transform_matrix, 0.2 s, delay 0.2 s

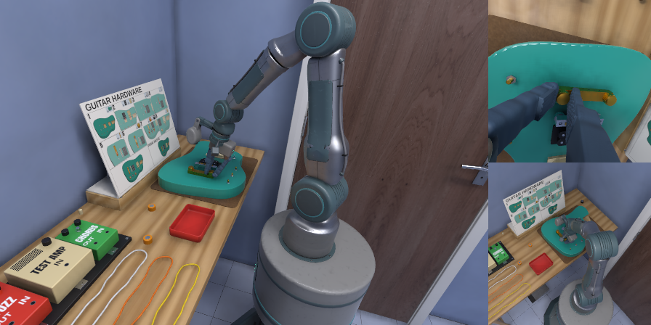R 428 -123 70, 25 0 -97, 97 -1 25, 18. Base. Camera 58 655 575, 26 -84 -47, -94 -34 9
matrix: 0.014 0.969 0.248 0.428 1.000 -0.015 -0.001 -0.123 0.003 0.248 -0.969 0.070; gripper: 0.018
base: 0.000 0.000 0.000

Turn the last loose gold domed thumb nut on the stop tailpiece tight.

matrix: 0.213 0.947 0.241 0.428 0.977 -0.207 -0.049 -0.125 0.004 0.246 -0.969 0.071; gripper: 0.000
